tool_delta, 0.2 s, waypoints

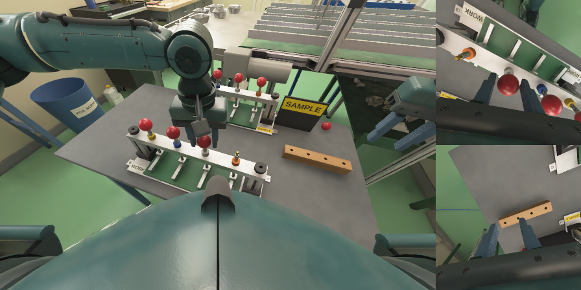R 371 241 206, 0 100 0, -88 0 48, 40. L -36 289 240, 1 100 0, -100 1 8, 45. Base. Head 0 52. Camera 473, 0 78 62, 100 0 0

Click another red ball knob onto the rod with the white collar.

R500500500 L500500500500500500511 B500500500
